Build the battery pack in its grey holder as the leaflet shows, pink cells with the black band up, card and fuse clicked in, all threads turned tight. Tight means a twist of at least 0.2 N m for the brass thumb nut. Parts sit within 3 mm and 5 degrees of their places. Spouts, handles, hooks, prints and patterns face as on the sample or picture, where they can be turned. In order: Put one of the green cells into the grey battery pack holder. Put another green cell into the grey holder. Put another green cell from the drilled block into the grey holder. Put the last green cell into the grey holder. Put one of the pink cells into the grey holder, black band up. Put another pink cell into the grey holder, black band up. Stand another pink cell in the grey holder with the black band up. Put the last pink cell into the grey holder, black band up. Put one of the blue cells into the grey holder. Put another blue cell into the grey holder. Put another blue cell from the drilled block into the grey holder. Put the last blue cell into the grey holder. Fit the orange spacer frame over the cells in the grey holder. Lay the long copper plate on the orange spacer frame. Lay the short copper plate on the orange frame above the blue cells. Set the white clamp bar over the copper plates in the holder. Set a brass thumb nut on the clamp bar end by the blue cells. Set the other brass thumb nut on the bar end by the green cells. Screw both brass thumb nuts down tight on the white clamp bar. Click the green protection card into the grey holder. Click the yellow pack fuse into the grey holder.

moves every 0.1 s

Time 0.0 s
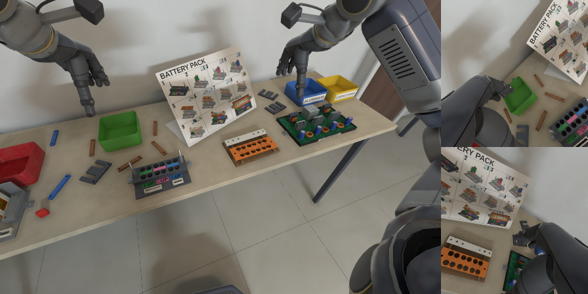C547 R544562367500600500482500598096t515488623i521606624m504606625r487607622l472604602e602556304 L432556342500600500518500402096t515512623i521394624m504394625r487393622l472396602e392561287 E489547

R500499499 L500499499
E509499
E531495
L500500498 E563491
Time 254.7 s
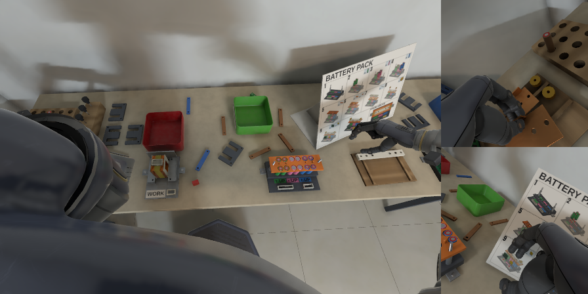C562 R616640329467594508454477586040t515519624i523574625m506574625r490540566l478539559e610600237 L329656327502599511598500480000t515462624i523447625m507448625r490460559l479459554e428618296 E522562

L505448503500513500500
L512451508500516499500i499504499r500499498l500499498
L519460514500518499500
L526470519500519500500
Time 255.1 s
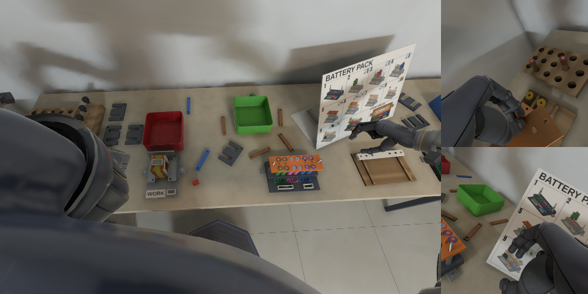C562 R616640329467594508454477586040t515519624i523574625m506574625r490540566l478539559e610600237 L334638331504599510592500460000t515461624i523447625m507448625r490459557l479459552e425615299 E522562

L532481524500519500500r499499499l500499499
L537489528500519499500
L540495531501519499500
L542498532501518499500r500498499
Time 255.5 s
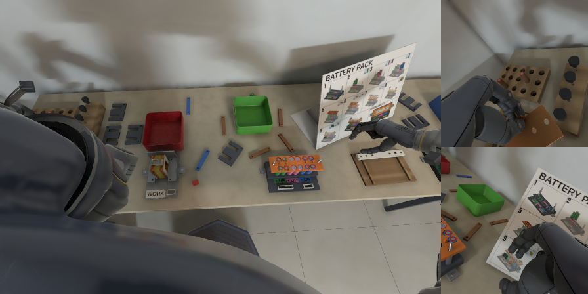C562 R616640329467594508454477586040t515519624i523574625m506574625r490540566l478539559e610600237 L352633345507599508574500433000t515461624i523447625m507448625r490459556l478458551e429617299 E522562

L543499532500518500500
L543499532500519500500
L543500532500519499500
L542499532500519499500
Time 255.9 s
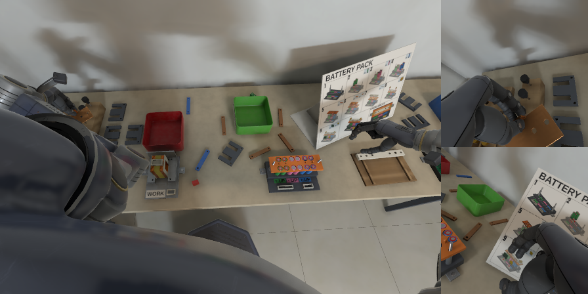C562 R616640329467594508454477586040t515519624i523574625m506574625r490540566l478539559e610600237 L371633360509599505552500415000t515461624i523447625m507448625r490457555l478458551e435619299 E522562

L542499532500519500500
L542500531501518500500
L542500529501518499500
L541499527500518499500
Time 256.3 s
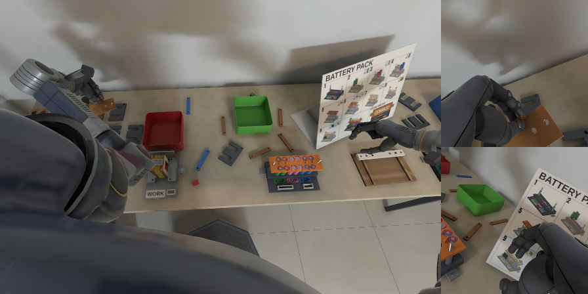C562 R615640328467594508454477586040t515519624i523574625m506574625r490540566l478539559e610600237 L390633373510599503526500403000t515461624i523447625m507448625r490457555l478458551e439619301 E522562

L541498525500519500500
L541499524500519500500
L540499522500518500500
L539499520500518500500
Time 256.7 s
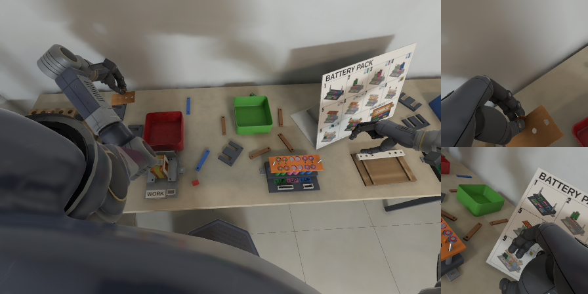C562 R615640328467594508454477586040t515519624i523574625m506574625r490540566l478539559e610600237 L408633384510599499497499400000t515461624i523447625m507448625r490457555l478458551e441617304 E522562

L539499518500519499500
L539499517501519500500
L538499515501518500500
L539499513500518500500
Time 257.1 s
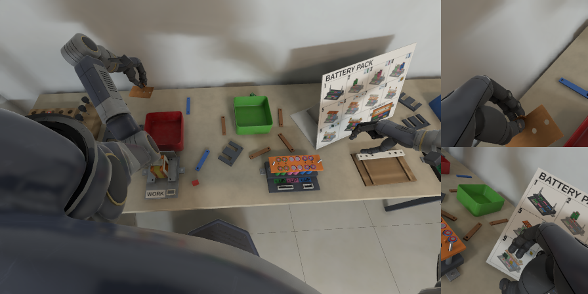C562 R615640328467594508454477586040t515519624i523574625m506574625r490540566l478539559e610600237 L426633391509600496469499405000t515461624i523447625m507448625r490457555l478458551e443615308 E522562

L538499510500519500500
L537499509500519500500
L537499507500518500500
L537499506500518500500
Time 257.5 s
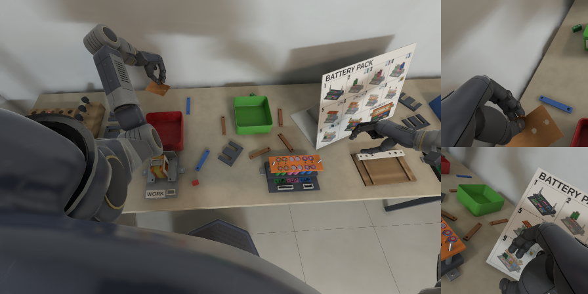C562 R615640328467594508454477586040t515519624i523574625m506574625r490540566l478539559e610600237 L443633395507600494443499418000t515461624i523447625m507448625r490457555l478458551e445612312 E522562

L536499504500519500500
L536499502501519500500
L535500499501518500500t500489496i500503499
L535499498500518500500
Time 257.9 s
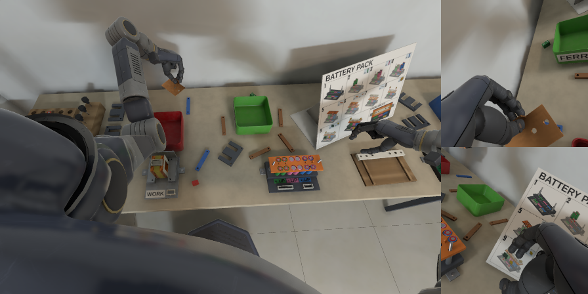C562 R615640328467594508454477586040t515519624i523574625m506574625r490540566l478539559e610600237 L458633396505600492422499437000t515461624i524447625m507448625r490457555l478458551e448610316 E522562

L534499496500518500500
L534499494501519500500
L534500492501519500500
L533500491500518500500
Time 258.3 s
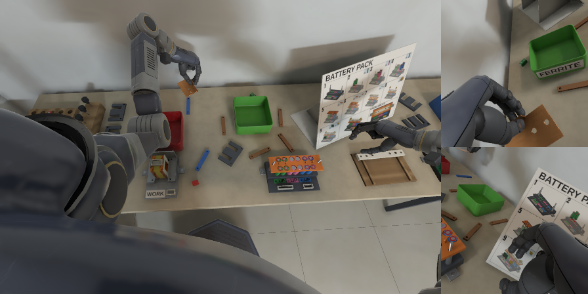C562 R615640328467594508454477586040t515519624i523574625m506574625r490540566l478539559e610600237 L474633393502600492408499462000t515461624i524447625m507448625r490457555l478458551e452607319 E522562

L533499489500518500500
L533499487501518500500
L532500485501519500500
L531499483500519500500
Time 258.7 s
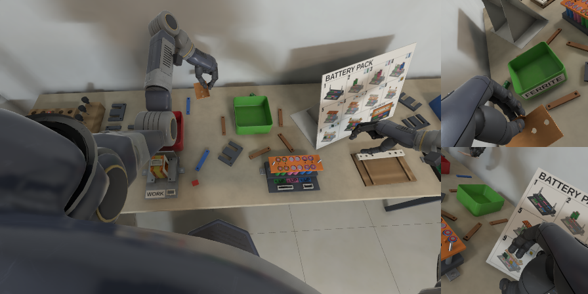C562 R615640328467594508454477586040t515519624i523574625m506574625r490540566l478539559e609600237 L486633389500600493401499486000t515461624i524447625m507448625r490457555l478458551e456605320 E522562

L531499481500518501500
L531500480501518500500
L530500478501518500500
L529500476501518500500
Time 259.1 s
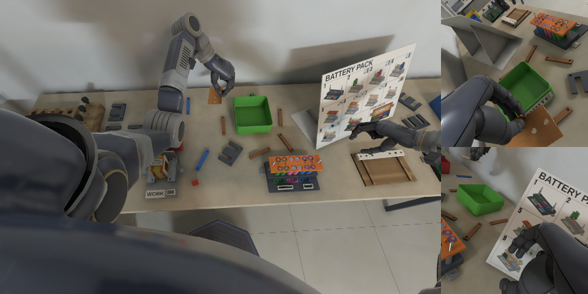C562 R615640328467594508454477586040t515519624i523574625m506574625r490540566l478539559e609600237 L502634379496600494402497518000t515461624i524447625m507448625r490457555l478458551e462605320 E522562

L529499474501519500500
L528499472500519500500
L528500470500518500500
L528500469501518500500
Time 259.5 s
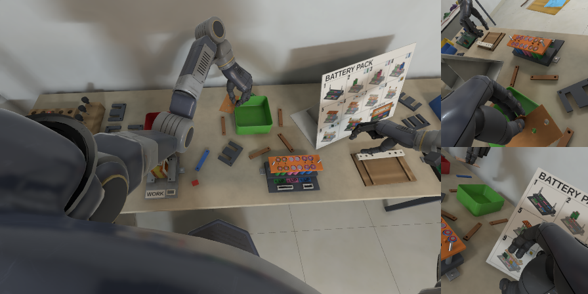C562 R615640328467594508454477586040t515519624i523574625m506574625r490540566l478539559e609600237 L515634367495600497411497545000t515461624i524447625m507448625r490457555l478458551e467606318 E522562

L527500467501519500500
L527500466501519499500
L527500466501518499500
L526500465500518500500
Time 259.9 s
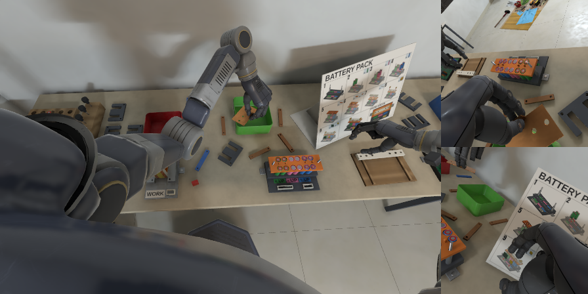C562 R615640328467594508454477586040t515519624i523574625m506574625r490540566l478539559e609600237 L527634352495600500427496568000t515461624i524447625m507448625r490457555l478458551e473608314 E522562

L526500465500518500500
L526500465501518499500
L526500465501519499500
L526499466500519499500
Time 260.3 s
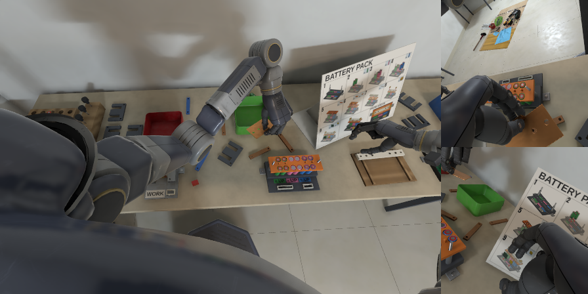C562 R615640328467594508454477586040t515519624i523574625m506574625r490540566l478539559e609600237 L539635337496600503450495586000t515461624i524447625m507448625r490457555l478458551e479608311 E522562

L526499466500518499500
L526500466501518499500
L526500466501518499500
L526500466500518499500
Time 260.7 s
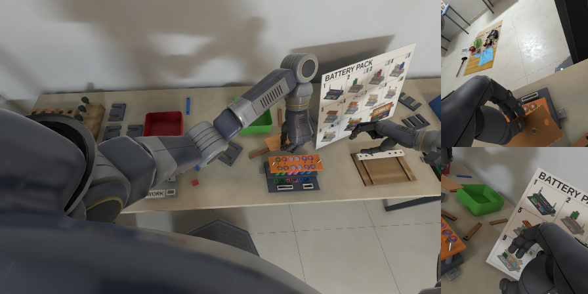C562 R615640328467594508454477586040t515519624i523574625m506574625r490540566l478539559e609600237 L550635324497600504472495596000t515461624i524447625m507448625r490457555l478458551e488605309 E522562

L523501469500517499500
L519503474500514499500
L513514482500509499500
L506524490500505499500
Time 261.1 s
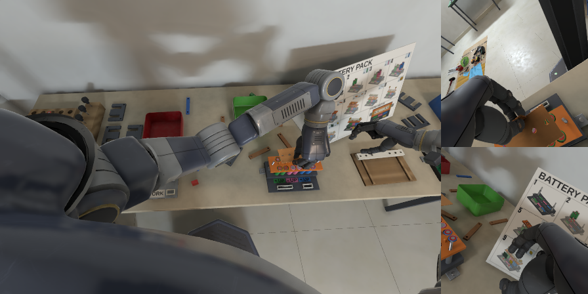C562 R615640328467594508454477586040t515519624i523574625m506574625r490540566l478539559e609600237 L559640313499600505494495600000t515461624i524447625m507448625r490457555l478458551e495602306 E522562

L501525496
L499518499
L498509499
hold
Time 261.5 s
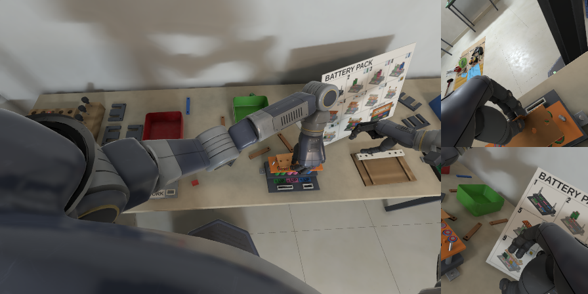C562 R615640328467594508454477586040t515519624i523574625m506574625r490540566l478539559e609600237 L560647312500600505495495600000t515461624i524447625m507448625r490457555l478458551e495603304 E522562

hold
hold
hold
hold
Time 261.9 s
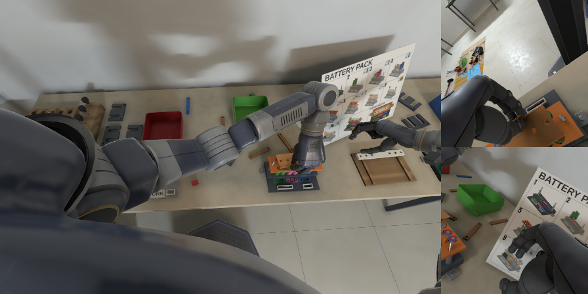C562 R615640328467594508454477586040t515519624i523574625m506574625r490540566l478539559e609600237 L560647312500600505495495600000t515461624i524447625m507448625r490457555l478458551e495604304 E522562

L498499500
L497499500
hold
hold
hold
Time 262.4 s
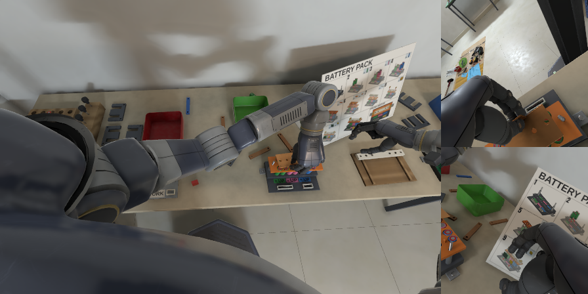C562 R615640328467594508454477586040t515519624i523574625m506574625r490540566l478539559e609600237 L559646312500600505495495600000t515461624i524447625m507448625r490457555l478458551e494604304 E522562

L498502498501503499500
L498505498501506499500
L499506498500507499500
L499505499500506499500
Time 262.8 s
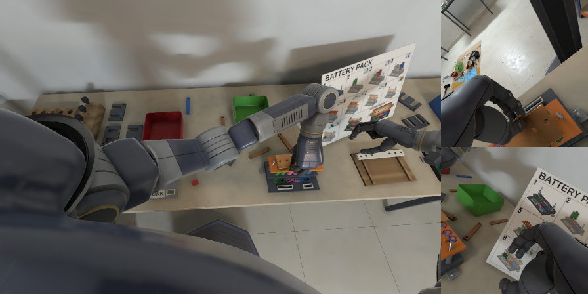C562 R615640328467594508454477586040t515519624i523574625m506574625r490540566l478539559e609600237 L559649312501600505502495600000t515461624i524447625m507448625r490457555l478458551e495603304 E522562

L498503499
hold
L498499499500500499500
hold
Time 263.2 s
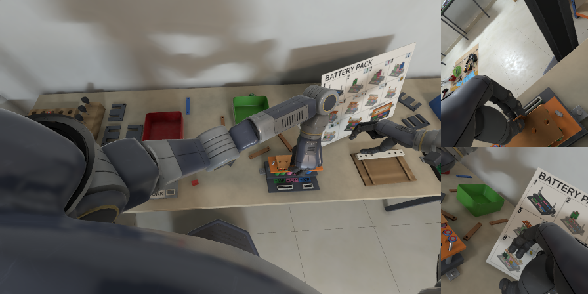C562 R615640328467594508454477586040t515519624i523574625m506574625r490540566l478539559e609600237 L559650312502600505504495600000t515461624i524447625m507448625r490457555l478458551e495604304 E522562

hold
hold
L499500499501500500500
L499500499502500500500
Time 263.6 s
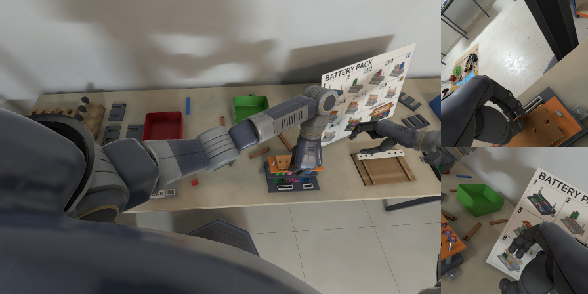C562 R615640328467594508454477586040t515519624i523574625m506574625r490540566l478539559e609600237 L559650312502600506504494600000t515461624i524447625m507448625r490457555l478458551e495604304 E522562

L499500499502499501500
L499500499502499501500
L499501499
L499501499502500500500
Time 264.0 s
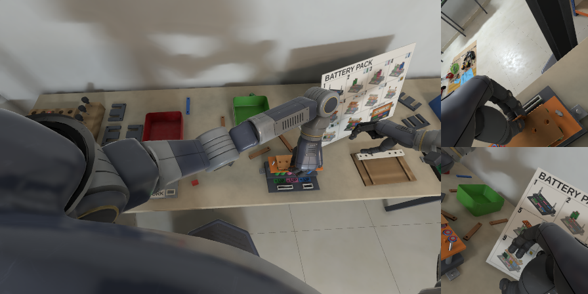C562 R615640328467594508454477586040t515519624i523574625m506574625r490540566l478539559e609600237 L560650312501600508504492600000t515461624i524447625m507448625r490457555l478458551e495604304 E522562

L498502499
L498502499501499500500t501489496i499504498
L498503499
L499504499
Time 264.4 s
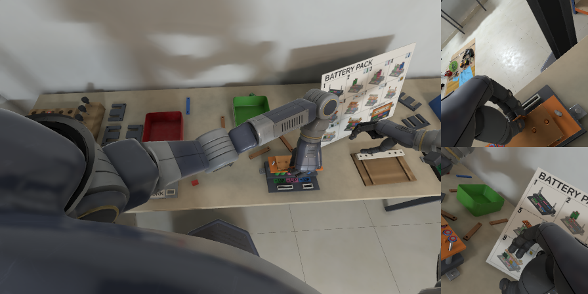C562 R615640328467594508454477586040t515519624i523574625m506574625r490540566l478539559e609600237 L559652312501600510503490599000t516461624i524447625m507448625r490457555l478458551e495604303 E522562

L499505499
L499504499
hold
hold
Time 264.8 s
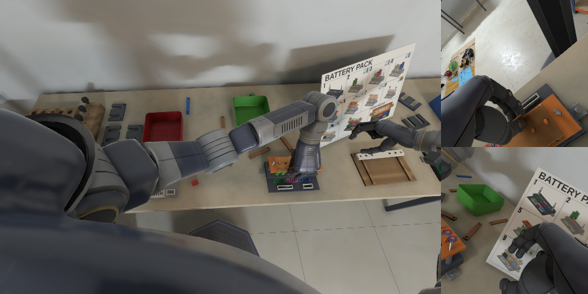C562 R615640328467594508454477586040t515519624i523574625m506574625r490540566l478539559e609600237 L560654311501600510503490599000t516461624i524446625m507448625r490457555l478458551e495605303 E522562

L498499500
hold
Lt501492497i499503499m499504498
Lt500497499i500501499m500501499
L498498499t500501500i500499500m500499500
Lt500502500i500498500m500498500
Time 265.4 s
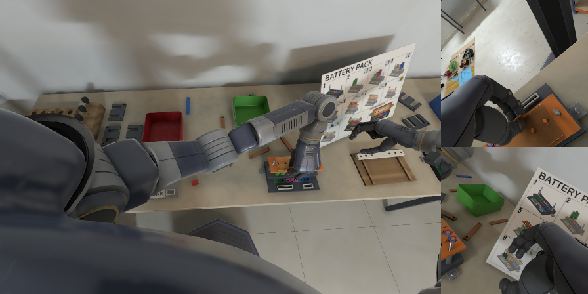C562 R615640328467594508454477586040t515519624i523574625m506574625r490540566l478539559e609600237 L559654312501600510503490599001t516462624i524446625m507447625r490457555l478458551e494605303 E522562

L499497499t500503500i500497500m500497500
L499488499t500504500i500495500m500496500
L498477500t500506500i500493500m500491500r500502504l500502503
L494469503500498500500r500501503l500501503
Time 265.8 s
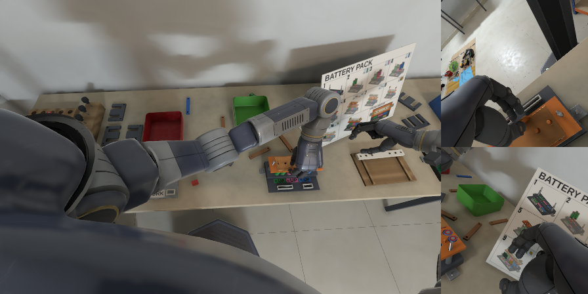C562 R615640328467594508454477586040t515519624i523574625m506574625r490540566l478539559e609600237 L559648312501600510503490599010t516466624i524441625m507442625r490457556l478458551e495604304 E522562

L488466507500495500500r500502507l501502506
L478475515500490500500r500501504l500501503
L469488523500486500500i500499500l501502504
L463496529500483500500r500500502l501501503
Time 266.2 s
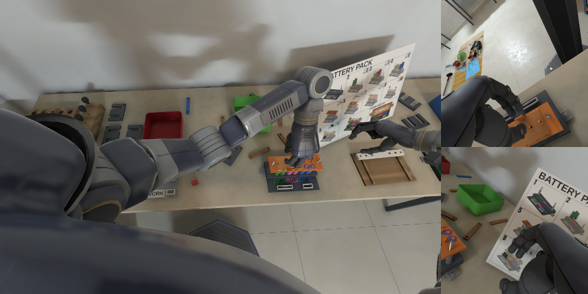C562 R615640329467594508454477586040t515519624i523574625m506574625r490540566l478539559e609600237 L551638318500599510489490599017t516469624i524437625m507437625r490459562l478460556e488607306 E522562

L461498530500482500500r500500502
L461499530499482501500r500500502l500500502e470509508
L461499530500481501500r500500502e469506510
L461499531500481500500r500500502e471505507
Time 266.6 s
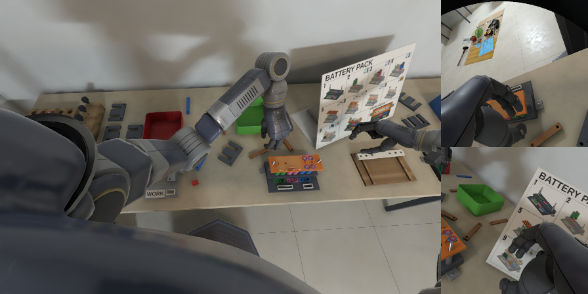C562 R615640328467594508454477586040t515519624i523574625m506574625r490540566l478539559e609600237 L534637332497600509461490592018t516470624i524437625m507437625r490459565l479461559e475612309 E522562

L461499531500482500500e475504504
L461499530500482500500e477503504
L461499530500482501500e472500507
L461499531500482501500e467497511
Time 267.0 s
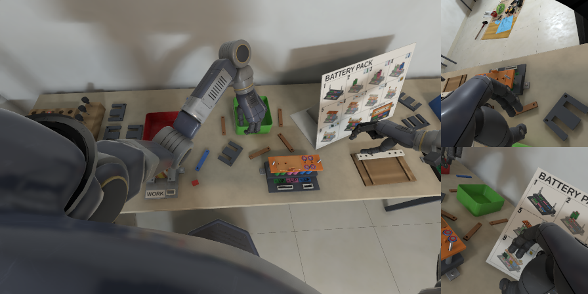C562 R615640328467594508454477586040t515519624i523574625m506574625r490540566l478539559e609600237 L518637346494600508437491577018t516470624i524437625m507437625r490459566l478461559e463613311 E522562

Re503497500 L460499531500481500500e466495510
L460499530501481500500e472496506
L461498530501482500500
L461499530500482500500
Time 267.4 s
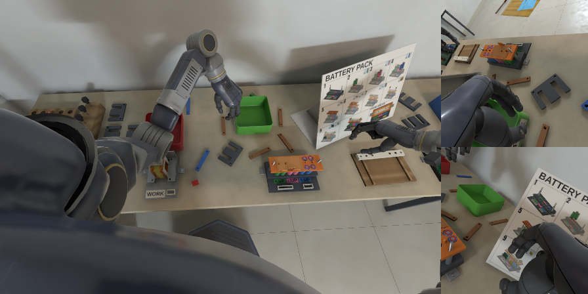C562 R615640328467594508454477586040t515519624i523574625m506574625r490540566l478539559e610600236 L501637360492600506418490556018t516470624i524437625m507437625r490459566l478461559e451612314 E522562

L461499530500481500500
L461499529500481500500
L461498527500482500500
L461498525501482500500
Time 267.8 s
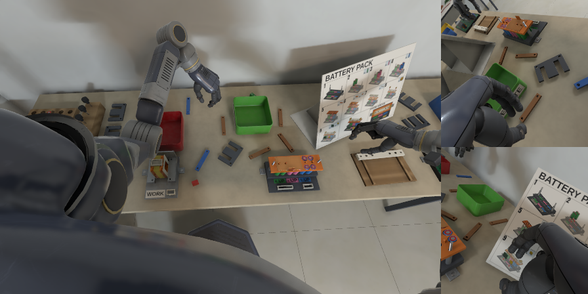C562 R615640328467594508454477586040t515519624i523574625m506574625r490540566l478539559e610600236 L486637371492600503406491534018t516470624i524437625m507437625r490459566l478461559e445610315 E522562

L461499524501481501500
L461499521500481501500
L461499519500482500500
L461499518501482500500
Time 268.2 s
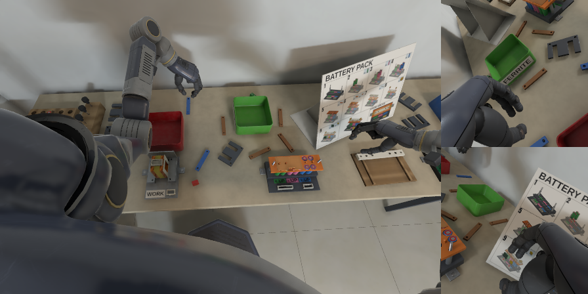C562 R615640328467594508454477586040t515519624i523574625m506574625r490540566l478539559e610600236 L469636382490600500401490506018t516470624i524437625m507437625r490459566l478461559e439608316 E522562

L461499516501482501500
L461499514500481500500
L461498512500481500500
L461498511501482501500
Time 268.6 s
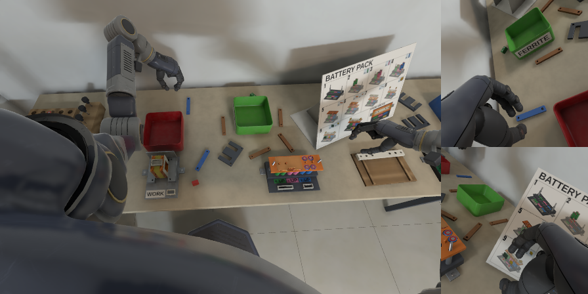C562 R615640328467594508454477586040t515519624i523574625m506574625r490540566l478539559e610600236 L449636390491600497404491474018t516470624i524437625m507437625r490459566l478461559e434606316 E522562

L461499509501482501500
L461499506500481500500
L461499505500481500500
L460499503500482500500
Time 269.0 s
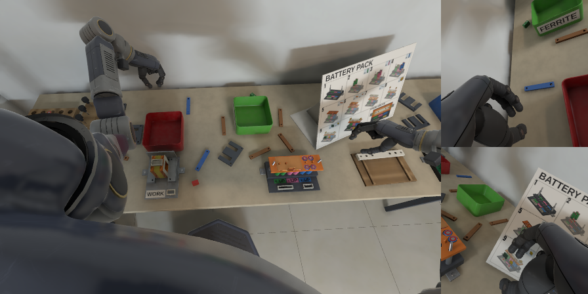C562 R615640328467594508454477586040t515519624i523574625m506574625r490540566l478539559e610600236 L432636394492600495415490448018t516470624i524437625m507437625r490459566l478461559e429605315 E522562

L460499501500482500500
L461499499501482501500
L461499497501482501500e487500493
L461499495500481500500
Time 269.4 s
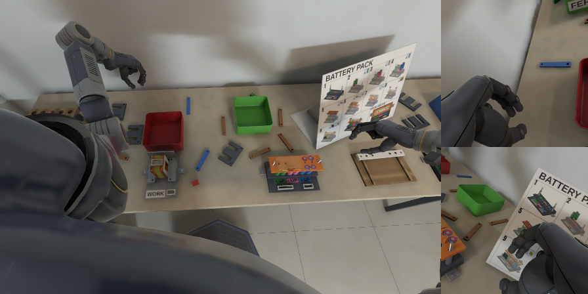C562 R615640328467594508454477586040t515519624i523574625m506574625r490540566l478539559e610600236 L415636394493600493433490426018t516470624i524437625m507437625r490459566l478461559e424605312 E522562

L460498493500481500500
L460499491500482500500
L460499490500482501500
L460499488500481501500
